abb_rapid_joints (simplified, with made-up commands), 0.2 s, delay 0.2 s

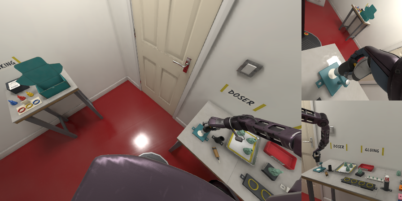R joints 74 55 -125 74 -26 38 67, 427 -276 142, 3 -1 -100, 10 100 0, 32, tips 12 16 104, 20 60 105, 5 62 105, -8 36 47, -18 35 43. Torso joints 877. Base. Camera 117 18 785, 52 17 -84, 30 -95 0
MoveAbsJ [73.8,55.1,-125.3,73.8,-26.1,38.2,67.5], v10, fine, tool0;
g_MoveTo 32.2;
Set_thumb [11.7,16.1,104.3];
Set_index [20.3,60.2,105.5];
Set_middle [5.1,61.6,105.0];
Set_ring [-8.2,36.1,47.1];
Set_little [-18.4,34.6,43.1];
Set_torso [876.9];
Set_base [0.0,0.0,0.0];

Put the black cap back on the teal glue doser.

MoveAbsJ [77.5,61.2,-134.0,96.1,-12.7,-9.6,93.9], v500, fine, tool0;
g_MoveTo 17.3;
Set_thumb [13.8,36.5,99.4];
Set_index [19.0,50.6,103.5];
Set_middle [5.4,51.5,102.1];
Set_ring [-8.2,36.2,46.8];
Set_little [-18.2,34.7,43.2];
Set_base [0.0,-0.1,0.0];
